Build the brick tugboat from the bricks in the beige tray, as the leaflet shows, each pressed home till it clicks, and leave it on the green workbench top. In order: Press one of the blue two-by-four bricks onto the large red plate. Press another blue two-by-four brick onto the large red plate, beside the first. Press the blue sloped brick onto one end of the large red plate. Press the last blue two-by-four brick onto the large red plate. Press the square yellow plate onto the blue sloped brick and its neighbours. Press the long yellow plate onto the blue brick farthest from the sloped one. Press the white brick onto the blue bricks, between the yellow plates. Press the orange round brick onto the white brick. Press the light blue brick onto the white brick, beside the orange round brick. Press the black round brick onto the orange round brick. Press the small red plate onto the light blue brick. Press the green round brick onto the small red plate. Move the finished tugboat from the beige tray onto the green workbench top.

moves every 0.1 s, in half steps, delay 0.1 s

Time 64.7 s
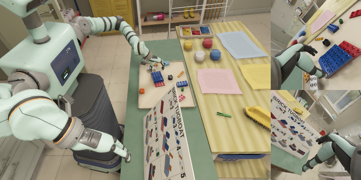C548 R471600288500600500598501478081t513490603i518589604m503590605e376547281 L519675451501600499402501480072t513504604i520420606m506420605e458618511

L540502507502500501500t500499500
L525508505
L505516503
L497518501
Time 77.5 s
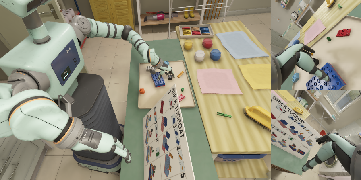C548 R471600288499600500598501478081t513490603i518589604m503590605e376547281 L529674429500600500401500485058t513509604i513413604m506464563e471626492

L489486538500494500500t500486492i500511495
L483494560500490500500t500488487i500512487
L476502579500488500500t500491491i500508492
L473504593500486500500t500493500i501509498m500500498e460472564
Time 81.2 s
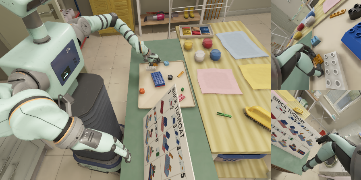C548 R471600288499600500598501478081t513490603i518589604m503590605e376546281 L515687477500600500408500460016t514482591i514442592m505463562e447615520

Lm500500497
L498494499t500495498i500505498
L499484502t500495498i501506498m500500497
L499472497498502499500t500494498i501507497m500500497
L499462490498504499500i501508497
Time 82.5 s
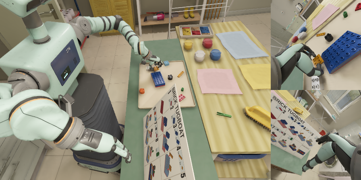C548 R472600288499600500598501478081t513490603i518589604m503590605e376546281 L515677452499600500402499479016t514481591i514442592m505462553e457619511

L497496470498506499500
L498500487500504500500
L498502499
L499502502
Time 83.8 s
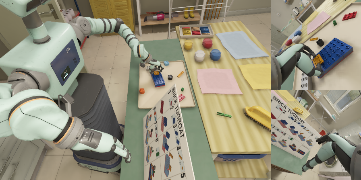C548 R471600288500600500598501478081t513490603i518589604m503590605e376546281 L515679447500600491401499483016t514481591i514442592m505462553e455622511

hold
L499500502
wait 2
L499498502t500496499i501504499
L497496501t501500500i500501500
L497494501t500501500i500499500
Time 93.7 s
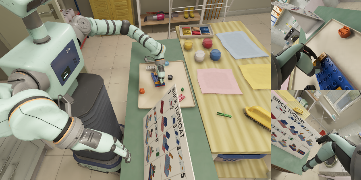C548 R471600288499600500598501478081t513490603i518589604m503590605e376547281 L519680425501600501482500598005t515475591i516451592m505462553e468621499

Lt500496499i501503499
L497496501t499500500i500501500
L497494501t500501500i500499500
L498492499t500502500i500498500
L498482499t500503500i500497500
L497476501t500504500i499495500m500500501
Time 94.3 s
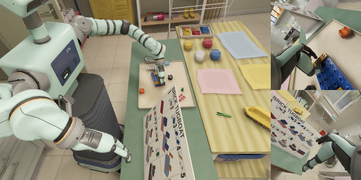C548 R472600288499600500598501478081t513490603i518589604m503590605e376547281 L519678424501600501482500598008t515477591i516449592m505462553e468620500

L499482502t500504500i499493500m500501504
L499492502t500502500m500502506
Lt499500500m500501506
Lm500500505
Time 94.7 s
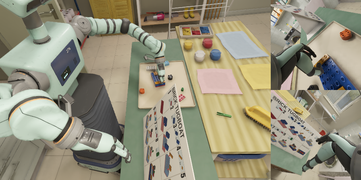C548 R471600288499600500598501478081t513490603i518589604m503590605e376547281 L519676425501600501482500598014t515480591i515443592m505464559e469619500

Lt500497500i500503500m500499504
L497498501t500495500i500505500
L497498501499500502500i500505500
Lt500496500i500505500
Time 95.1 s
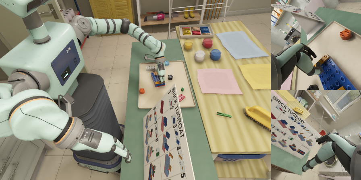C548 R471600288499600500598501478081t513490603i518589604m503590605e376547281 L519676425500600500482500598008t514476591i515447592m505463562e469619500

L499500502i501505500
Li501505500
L497500501t500498500
Lt500497500
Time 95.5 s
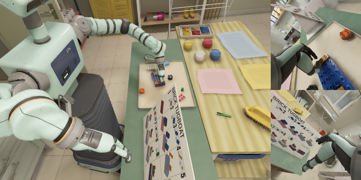C548 R471600288499600500598501478081t513490603i518589604m503590605e376547281 L519677425500600500482500598003t514473591i516452592m505463562e469619500

L497500501t500496500
L498506499t500496500
L498512499t500498498i500503498m500500499
L497514501t500498500i499500500m500501500
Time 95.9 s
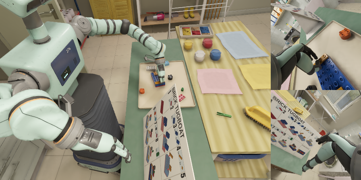C548 R471600288499600500598501478081t513490603i518589604m503590605e376547281 L519679425500600500482500598000t514469590i516453592m506463562e468620499

L497514501t500499500
L497516501i500499501
L498520499t501501502
L498520499t501502503
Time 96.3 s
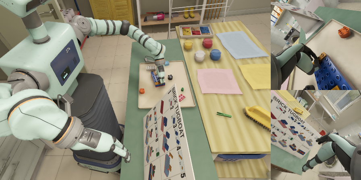C548 R471600289500600500598500478081t513490603i518589604m503590605e376547281 L519680425500600500482500598000t514466587i516453591m506464563e468622499

Li500502500
Lt501499502i501505498m500500498
Lt502495500i502509496m500500497
Lt502492499i502510495
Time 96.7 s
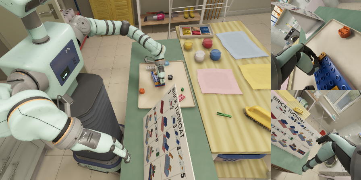C548 R471600288500600500598501478081t513490603i518589604m503590605e376547281 L520680425500600500481500598000t515467586i518454590m506464561e468622499

Li501511494m500500497
L495514501t499493499i499508495
L497506501t500498502i500503498m500500499
L500498500t499506504i499494501m500500502
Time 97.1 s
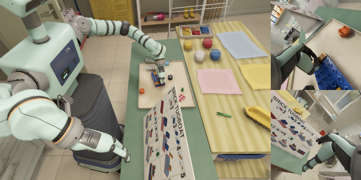C548 R471600288500600500598501478081t513490603i518589604m503590605e376547281 L519681425500600500482500598000t516465585i516457589m506464558e468622499

L500494500t499511505i498488502m500500504
L500494500t498513505i498488502
L499488502t498513504
L499482506t498511503
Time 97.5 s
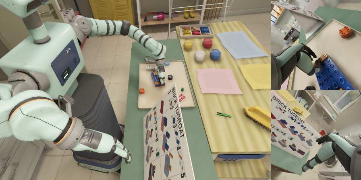C548 R471600288499600500598501478081t513490603i518589604m503590605e376547281 L520679424500600500482500598010t515477590i514444591m506464562e469621499

L496474511t500502501
L493470517t500498500
L490474524
L489480531
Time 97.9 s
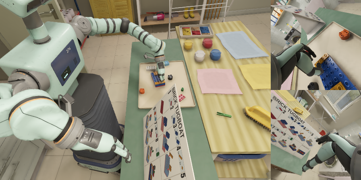C548 R471600288499600500598501478081t513490603i518589604m503590605e376547281 L519674428500600500482500598012t514478591i514443591m506464562e467617503

L492488521
hold
hold
hold
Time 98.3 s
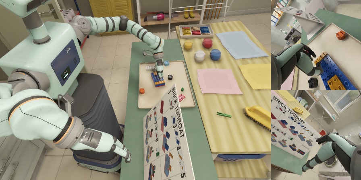C548 R471600288499600500598501478081t513490603i518589604m503590605e376547281 L518673430500600500482500598012t514478591i514443591m506464562e466616505

Lt500500501i500499502m500500501
Lt500505507i500492509m499499510
Lt500517513i502480514m498489529
Lt500525512i502473510m499463540
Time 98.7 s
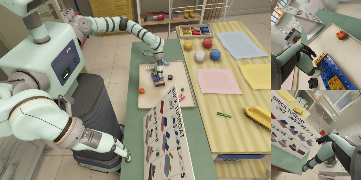C548 R471600288499600500598501478081t513490603i518589604m503590605e376547281 L518673430500600500482500598023t514484598i514434602m505463575e466616505

Lt500525506i504478503m501451531
Lt498518500i505489499m502463514
Li504496499m501478501
Lm500490499
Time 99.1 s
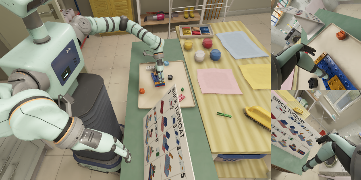C548 R471600288499600500598501478081t513490603i518589604m503590605e376547281 L518673430500600500482500598081t513509604i519412605m505416606e466616505

hold
Lt500496501i500501500m500501500
L494496515500504500500t500489501i500507501m500508500
L490496533500508500500t500484501i500512501m500512500
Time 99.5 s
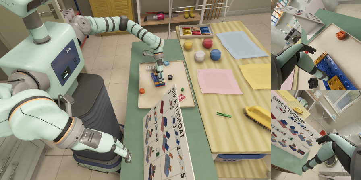C548 R471600288499600500598501478081t513490603i518589604m503590605e376547281 L518673432500600500483500599079t513506604i520414605m505414605e465616505

L483498553500512500500t500487500i500513500m500512500
L476498567500516500500t500494500i500511500m500512500
L475498578500518500500t500495500i500504500m500505500
L471498588500520500500i500504500m500505500
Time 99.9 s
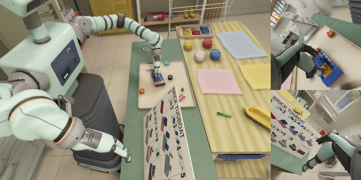C548 R471600288499600500598501478081t513490603i518589604m503590605e376547281 L513673446500600500494500600053t513494604i520428605m505428605e459613513

L471498588500522500500t500493500i500502500m500501500
L474498580500520500500t500499500i500500499
L479506562502516501500i500501500m500501500e481484517
L486516543502512501500
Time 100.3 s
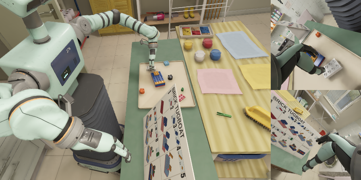C548 R471600289500600500598501478081t513490603i518589604m503590605e376547281 L508674463501600500509500600048t513490604i520429605m505429605e452609519

L491516523
L496508507500502500500
L498502499500502500500
L498500499
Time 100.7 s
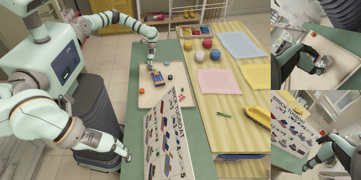C548 R471600288499600500598501478081t513490603i518589604m503590605e376547281 L507676466500600500512500599048t513491604i520430605m505430605e451610519

hold
hold
hold
L500512500t500497500i500503500m500503500
L500528500t500493500
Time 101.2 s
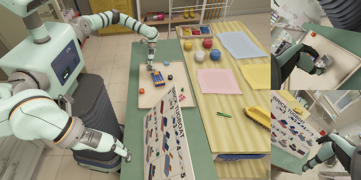C548 R471600288499600500598501478081t513490603i518589604m503590605e376547281 L507678466500600500513500599047t513491604i520431605m505431605e451611518

L499526502t500498500i500502500
L499516502t500493499i500504499m500504499
L499506502t500501500i500501500m500501500
hold
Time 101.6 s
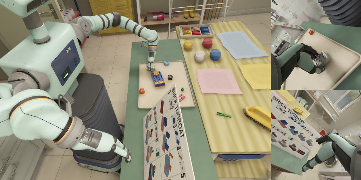C548 R471600289499600500598501478081t513490603i518589604m503590605e376547281 L507682466500600500513500599037t513485604i520435605m505435605e451614517

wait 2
Lt500495500i500505500m500505500
Lt500495500
Li500505500m500505500
Lt500496500i500505500m500505500
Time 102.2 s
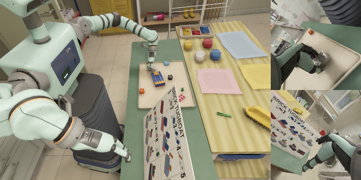C548 R471600288499600500598501478081t513490603i518589604m503590605e376547281 L507682466500600500512500599033t513484604i520438605m505438605e451614517

Lt500496500i500505500m500505500
Lt500501500i500505500m500505500
Lt500495499i500502499m500502499
Lt501487498i499504499m500504498
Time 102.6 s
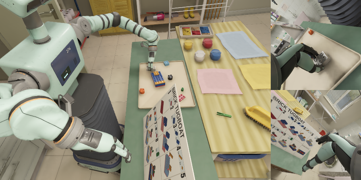C548 R471600288499600500598501478081t513490603i518589604m503590605e376547281 L507682466500600500512500599029t513484605i520442606m505442606e451614517

Lt502481495i499506498m500506497
hold
L498488499t501483496i499509498m500509497
L497474498i499510498
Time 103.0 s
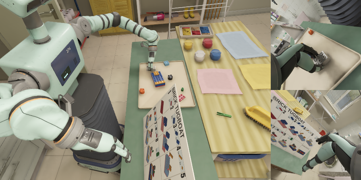C548 R471600289499600500598501478081t513490603i518589604m503590605e376547281 L507682466500600500512500599026t513480604i520441605m505441605e451613518

L498462499500494500500
L499460497500486500500
L501462491500474500500
L504468481500458500500
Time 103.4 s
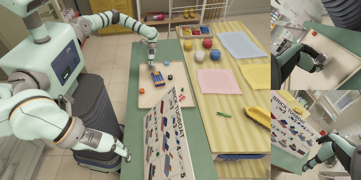C548 R471600288499600500598501478081t513490603i518589604m503590605e376547281 L507675465500600500505500600026t513481605i520442605m505442605e450608520

L506476474500448500500
L507482469500444500500
L509488466500442500500
L510492464500442500500
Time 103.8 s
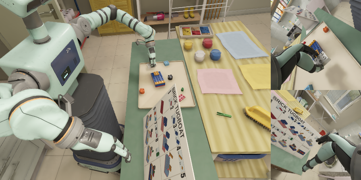C548 R471600289499600500598501478081t513490603i518589604m503590605e376547281 L509671459500600501465499594026t513481605i520442605m505442605e448602522

L510494464498444499500
L508494463498444499500
L508494463500442500500
L510492464500442500500
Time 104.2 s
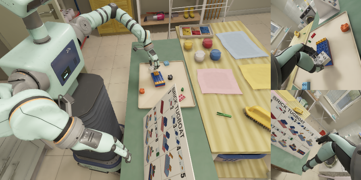C548 R471600288499600500598501478081t513490603i518589604m503590605e376547281 L512670451499600500429499571026t513481605i520442605m505442605e451603520

L512492463498442499500
L512492463499440497500
L510492464501440498500
L510494464500442500500
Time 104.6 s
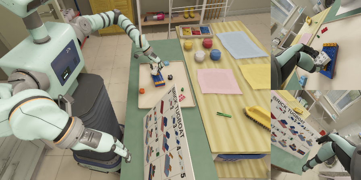C548 R471600288499600500598501478081t513490603i518589604m503590605e376547281 L514669443500600500406500533026t513481605i520442605m505442605e457614513

L509496466500446500500
L508498470501450498500
L505504480501458498500
L502512489500470500500
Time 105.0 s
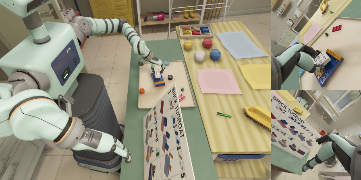C548 R471600288499600500598501478081t513490603i518589604m503590605e376547281 L517669436500600500400500494026t513481605i520442605m505442605e464623503

L499512497500482500500
L497510501500492500500
L497506501
hold
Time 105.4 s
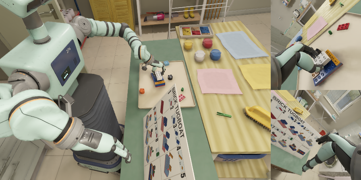C548 R471600288499600500598501478081t513490603i518589604m503590605e376547281 L517672435500600500402500482026t513481605i520442605m505442605e465626500

hold
L497498501
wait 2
L498506503506502501500
L499514506511502502500
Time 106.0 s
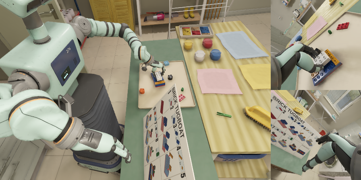C548 R471600288499600500598501478081t513490603i518589604m503590605e376547281 L517672435500600501402500482026t513481605i520442605m505442605e465626500

L501510503
L499502497
L498500499496500500500
L497500501491500499500
